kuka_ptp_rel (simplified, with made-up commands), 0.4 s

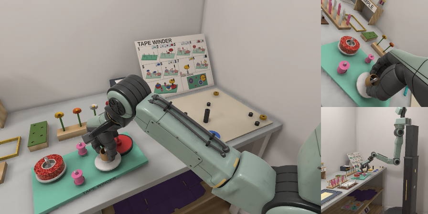R joints -48 -1 116 -9 -78 13, 410 347 70, 0 0 -100, 84 55 0, 32, tips 20 30 149, 31 81 150, 8 81 150, -13 49 73. Torso joints 737. Base. Camera -12 271 483, 82 -18 -54, -21 -98 0

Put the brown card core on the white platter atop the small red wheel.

PTP_REL {A1 -0.01, A2 -0.30, A3 -1.00, A4 -0.05, A5 1.28, A6 0.22}
GRIP(17.3)
